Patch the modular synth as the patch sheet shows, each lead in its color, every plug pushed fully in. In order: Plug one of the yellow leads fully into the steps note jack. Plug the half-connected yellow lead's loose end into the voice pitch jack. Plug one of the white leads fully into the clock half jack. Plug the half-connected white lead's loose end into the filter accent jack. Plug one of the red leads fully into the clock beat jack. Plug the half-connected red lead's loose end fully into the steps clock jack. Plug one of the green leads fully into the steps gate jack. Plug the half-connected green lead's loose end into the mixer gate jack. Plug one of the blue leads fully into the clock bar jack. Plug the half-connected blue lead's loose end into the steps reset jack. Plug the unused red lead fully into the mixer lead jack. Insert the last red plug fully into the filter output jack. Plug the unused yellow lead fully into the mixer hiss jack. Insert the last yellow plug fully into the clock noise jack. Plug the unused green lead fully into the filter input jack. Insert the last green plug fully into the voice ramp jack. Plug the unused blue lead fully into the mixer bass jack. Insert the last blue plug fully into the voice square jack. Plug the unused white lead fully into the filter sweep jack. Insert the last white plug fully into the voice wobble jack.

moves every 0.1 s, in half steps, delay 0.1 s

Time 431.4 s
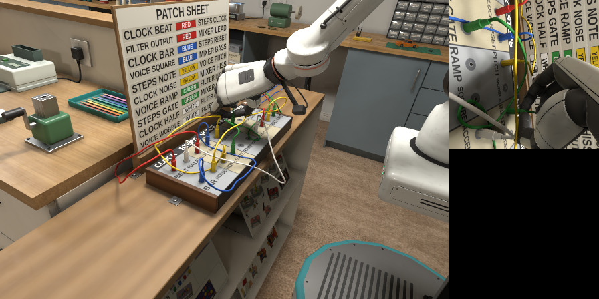C531 R512590447494580560400499492000t523556654i527575656m509562597r486558586l470557578e617459409

Ri503484491m500500496r500501496l500501497
Rm500500496r500501496l500501497
R504502499m500501496l500501497
R506502497r499502498
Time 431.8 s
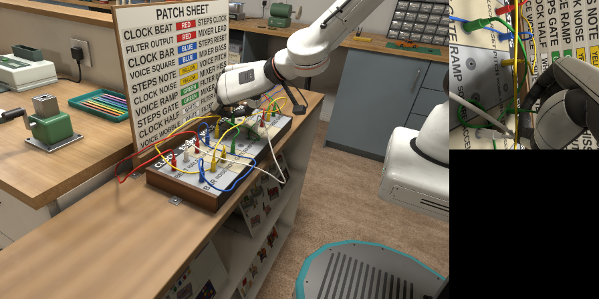C531 R512590447494580560400499492000t523556653i527575656m509562591r486559581l469559574e617459409

R507504496
R507508499m500502499r499502499
R507510499
R506514500
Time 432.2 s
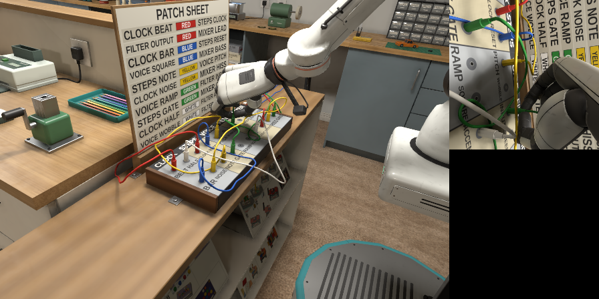C531 R512591447494580560400499491000t523556653i527575656m509564590r486560580l469559573e617459409

hold
R506514500
hold
hold
R508508500t504514493i503486492m500499500
